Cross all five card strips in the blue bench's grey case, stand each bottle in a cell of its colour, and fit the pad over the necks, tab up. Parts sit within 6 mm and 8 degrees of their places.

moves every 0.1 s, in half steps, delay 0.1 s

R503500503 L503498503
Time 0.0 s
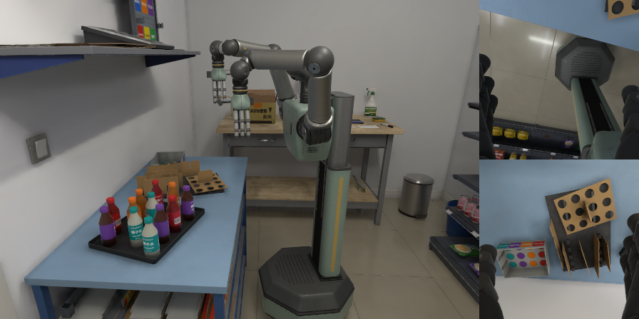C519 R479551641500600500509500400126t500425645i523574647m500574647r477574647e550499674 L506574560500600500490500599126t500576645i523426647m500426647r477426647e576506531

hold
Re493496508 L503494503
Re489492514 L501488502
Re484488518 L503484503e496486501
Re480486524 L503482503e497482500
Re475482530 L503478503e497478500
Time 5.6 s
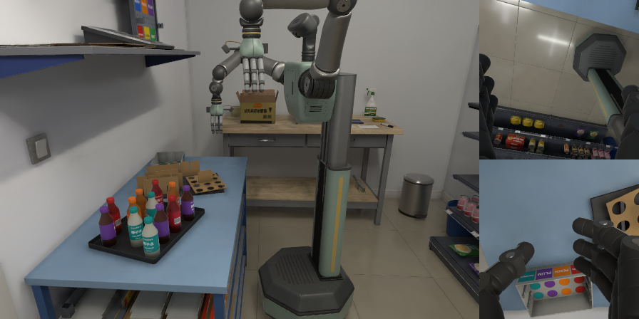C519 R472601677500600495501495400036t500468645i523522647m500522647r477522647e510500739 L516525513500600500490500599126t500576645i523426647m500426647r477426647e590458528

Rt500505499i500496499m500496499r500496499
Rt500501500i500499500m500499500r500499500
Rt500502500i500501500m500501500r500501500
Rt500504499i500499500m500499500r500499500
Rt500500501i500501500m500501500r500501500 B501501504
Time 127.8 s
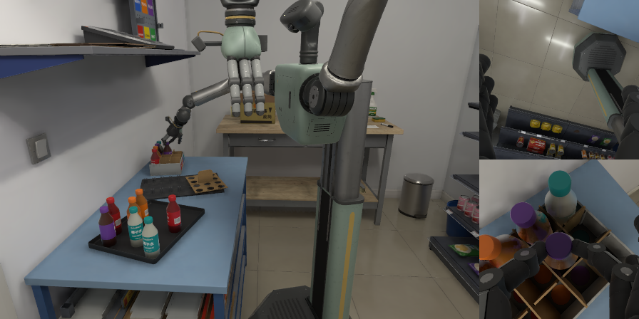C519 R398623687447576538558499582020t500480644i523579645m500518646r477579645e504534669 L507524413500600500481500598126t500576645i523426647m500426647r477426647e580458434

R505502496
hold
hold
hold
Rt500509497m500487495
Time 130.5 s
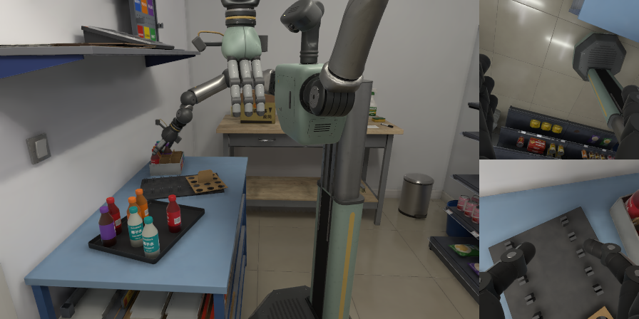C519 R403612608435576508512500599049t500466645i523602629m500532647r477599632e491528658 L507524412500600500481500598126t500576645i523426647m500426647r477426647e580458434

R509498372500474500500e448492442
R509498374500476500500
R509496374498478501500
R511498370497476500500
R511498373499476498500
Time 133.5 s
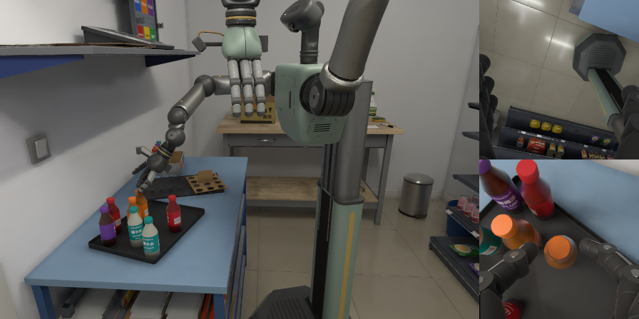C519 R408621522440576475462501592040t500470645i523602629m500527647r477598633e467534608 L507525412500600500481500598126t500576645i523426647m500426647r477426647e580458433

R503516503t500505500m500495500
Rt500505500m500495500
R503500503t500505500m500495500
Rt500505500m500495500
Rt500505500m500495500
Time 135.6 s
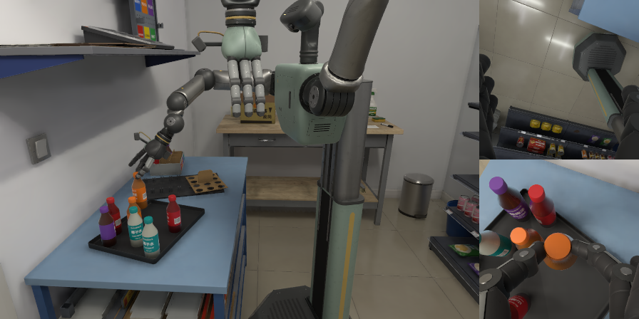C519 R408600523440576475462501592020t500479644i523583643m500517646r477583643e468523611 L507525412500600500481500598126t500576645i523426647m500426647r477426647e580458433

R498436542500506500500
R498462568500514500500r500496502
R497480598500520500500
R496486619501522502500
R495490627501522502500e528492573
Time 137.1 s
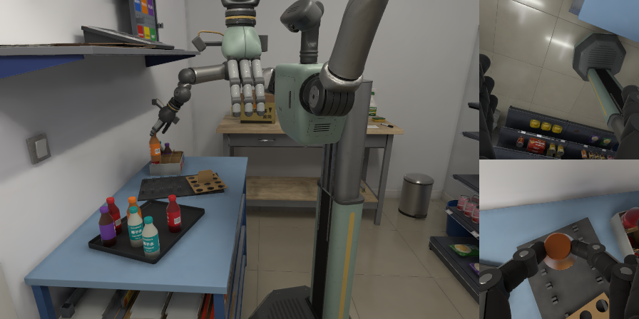C519 R403586614436576511518501598020t500479644i523581644m500517646r477578645e496519662 L507524412500600500481500598126t500576645i523426647m500426647r477426647e580458433

R496488622500524500500
R496486622501524502500
R496488622503524500500
R494490623502524499500
R495492615500522500500
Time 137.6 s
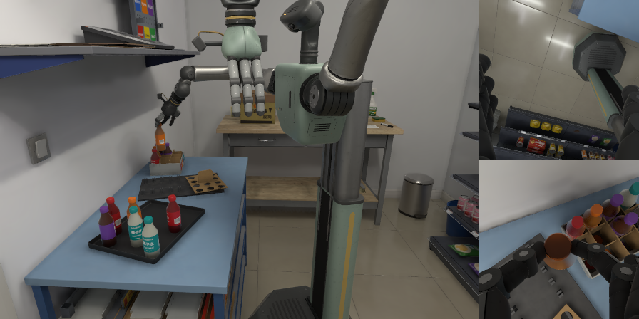C519 R400584649441577526540500592020t500479644i523581644m500517646r477578645e505522669 L507524413500600500481500598126t500576645i523426647m500426647r477426647e580458433

R497494605501520502500e519502511
R499498588501516502500e511500507
R498510568501514502500e504504502
R499526550501510502500e500506500
R500546528500506500500
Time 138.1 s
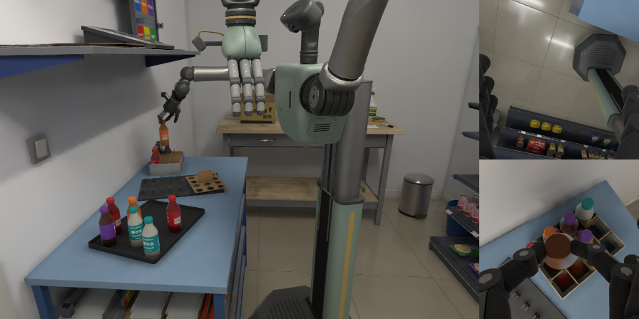C519 R399587672445576534553500585020t500479644i523581644m500517646r477578645e509523671 L507524413500600500481500598126t500576645i523426647m500426647r477426647e580458434

R502558512
R504554502
R503538497
R503516497
R505502496
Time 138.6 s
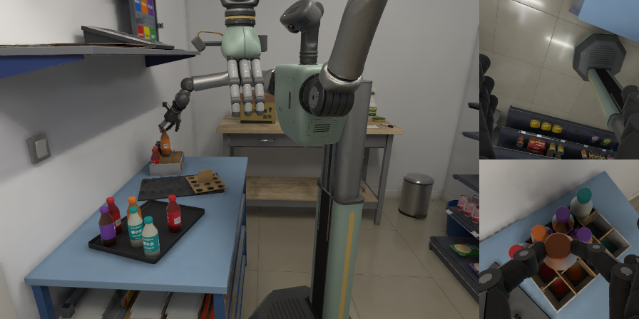C519 R399600674446576535554500584020t500479644i523581644m500517646r477578645e508527671 L507524413500600500481500598126t500576645i523426647m500426647r477426647e580458434

hold
hold
hold
hold
R503494497
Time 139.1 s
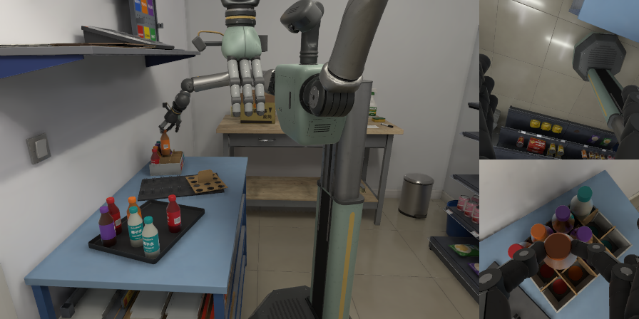C519 R399600674446576535554500584020t500479644i523581644m500517646r477578645e508527671 L507524413500600500481500598126t500576645i523426647m500426647r477426647e580458434

R503494495
hold
R503494497
hold
hold
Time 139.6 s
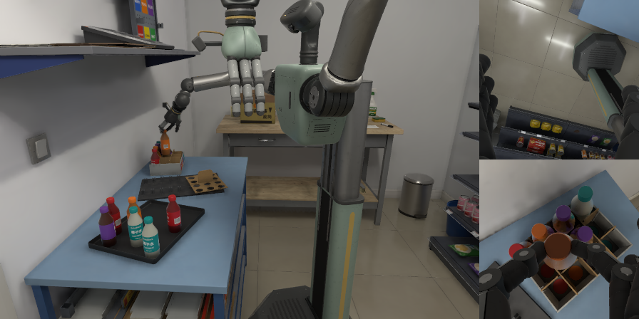C519 R399599673446576535553500584020t500479644i523581644m500517646r477578645e508527671 L507524413500600500481500598126t500576645i523426647m500426647r477426647e580458434

R504504499
R504514499
R503524500
R503532500
R503546497
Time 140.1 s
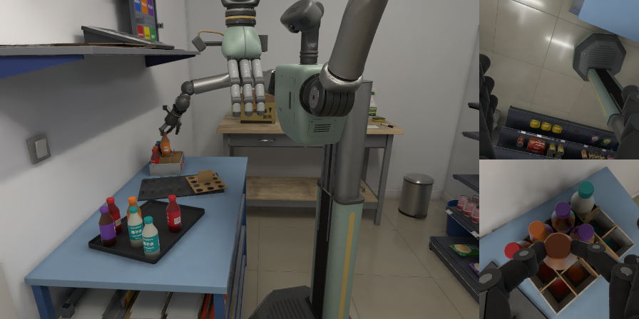C519 R399605674446576535554500584020t500479644i523581644m500517646r477578645e507528671 L507524413500600500481500598126t500576645i523426647m500426647r477426647e580458434

R505560496
R503564497
R503562497
R503544497
R503524497
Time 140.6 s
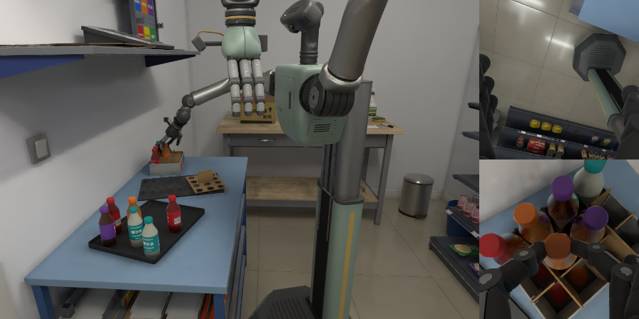C519 R399622674446576535553500584020t500479644i523581644m500517646r477578645e504533669 L507524413500600500481500598126t500576645i523426647m500426647r477426647e580458434

R504508499
hold
R504498499
hold
R502500499t500513495i500499500m500482493
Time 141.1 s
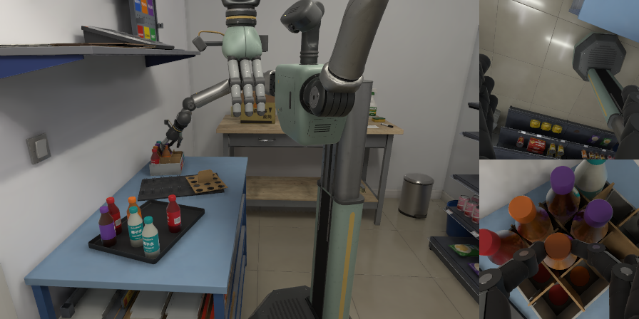C519 R399623673445576535553500585020t500480644i523581644m500517646r477578645e504534669 L507524412500600500481500598126t500576645i523426647m500426647r477426647e580458434

R502498499t500504499m500494498
Rt500499500i500501500m500501500
Ri500501500
Rt500499500
Rt500499500m500500499
R503494500t500497500m500502500
R503474500t500492500i500507496m500508500r500508496
R502452499t500487500i500511493m500512501r500514492
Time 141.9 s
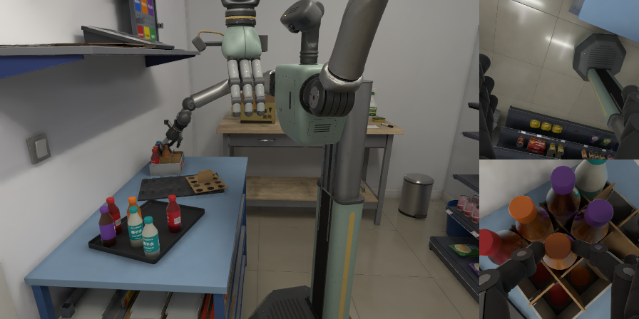C519 R399623673445576535553500585026t500476645i523582644m500520646r477578645e504533669 L507524413500600500481500598126t500576645i523426647m500426647r477426647e580458434

R501444486i500512493m500511500r500517489
R500448469500496500500t500494500i500511492r500516489
R498468440500490500500i500510492m500504500r500512492e489486493
R495486411501484502500i500509493e482490487
R494496387501478502500r500505496e472492481
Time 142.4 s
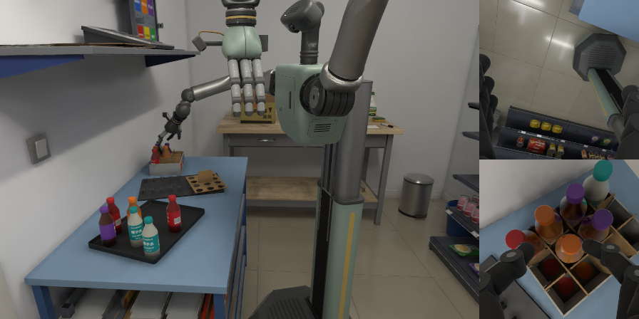C519 R398611664443576532549500587049t500466645i523597634m500532646r477599632e504529669 L507524413500600500481500598126t500576645i523426647m500426647r477426647e580458433

R493498374500476500500i500504497
R494496369500476500500
R496498367500476500500
R494500369500478500500
R493498370500478500500
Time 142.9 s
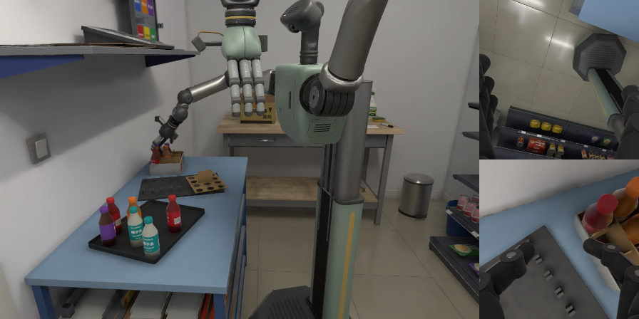C519 R396612629438576519529500596049t500466645i523603629m500532646r477602629e493529660 L507524412500600500481500598126t500576645i523426647m500426647r477426647e580458434

R493498370499476498500e449492446
R493498367499476498500
R493496370498476501500
R494498371498478501500
R495498373500478500500
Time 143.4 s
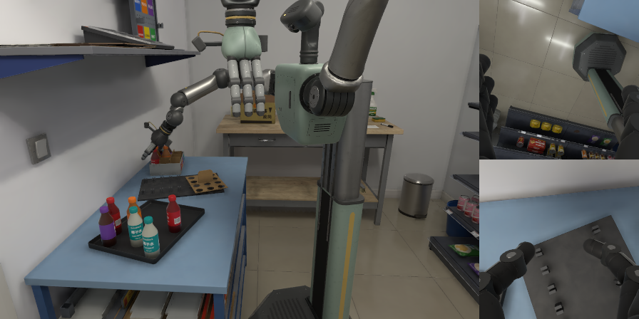C519 R394612592435576505507500600049t500466645i523603629m500532646r477602629e480528644 L507525412500600500481500598126t500576645i523426647m500426647r477426647e580458434

R493498367500476500500
R493498370500476500500
R492498373498476501500e463498419
R493498370498476501500e469500414
R493496370500476500500
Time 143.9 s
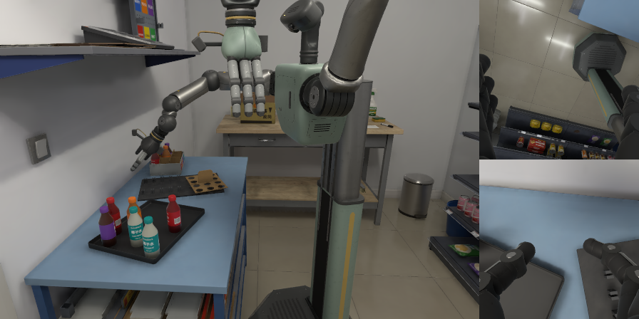C519 R391612556436576490485500599049t500466645i523603629m500532646r477602629e470528622 L507525412500600500481500598126t500576645i523426647m500426647r477426647e580458434

R494498371499478498500
R494498371497478500500
R494500384498476501500
R494500391498476501500
R496502413500486500500
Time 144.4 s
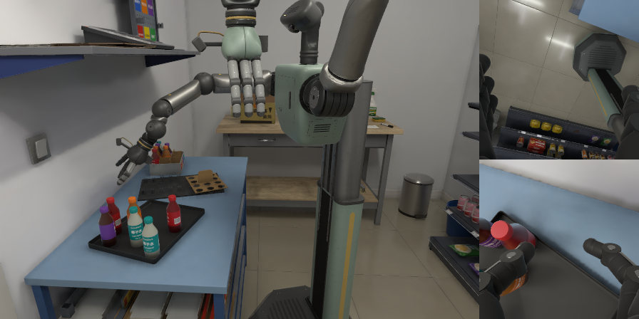C519 R389612520440576476463500593049t500466645i523603629m500532646r477602629e466531598 L507525412500600500481500598126t500576645i523426647m500426647r477426647e580458434

R497506430500494500500
R498506450
R499504470
R501502486
hold
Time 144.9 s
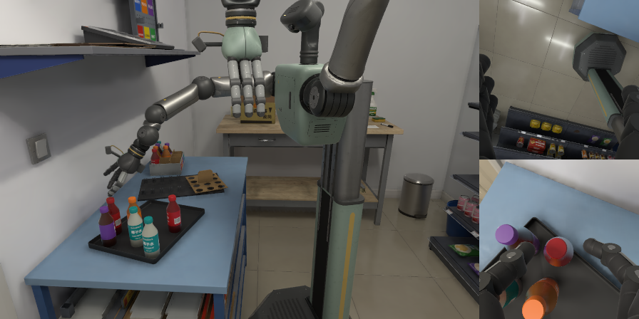C519 R388614504441576473459500591049t500466645i523603629m500532646r477602629e467533585 L507525412500600500481500598126t500576645i523426647m500426647r477426647e580458434

hold
hold
hold
hold
R501498504
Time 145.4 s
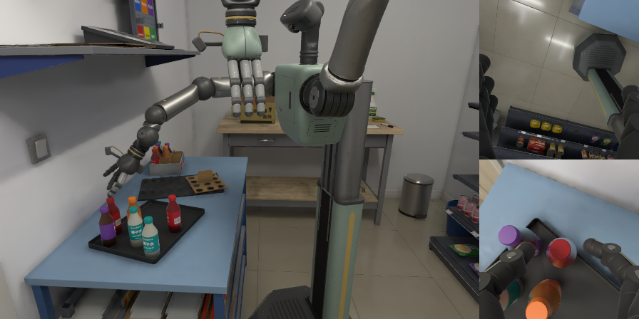C519 R388614504441576473459500591049t500466645i523603629m500532646r477602629e467533585 L507525412500600500481500598126t500576645i523426647m500426647r477426647e580458434

R502500506
hold
hold
hold
R500512503t500501500m500499500
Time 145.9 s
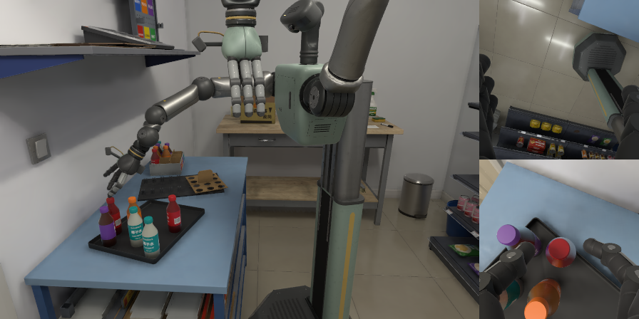C519 R388614504441576473459500591049t500466645i523603629m500532646r477602629e467534585 L507525412500600500481500598126t500576645i523426647m500426647r477426647e580458434

R501526502t500504500m500495500
R503534500
R501530502t500505500m500495500
R503524503t500505500m500495500
R503514503m500495500
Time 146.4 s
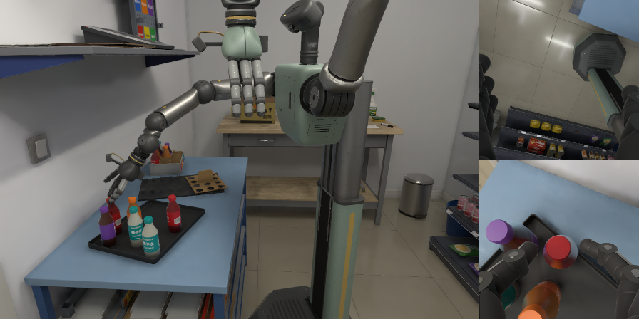C519 R387622504441576473459500591041t500470645i523603629m500528646r477602629e467538584 L507525412500600500481500598126t500576645i523426647m500426647r477426647e580458434

Rt500505500m500495500
R503500503t500504500m500495500
Rt500504500m500495500
Rt500504500m500495500
Rt500504500m500495500
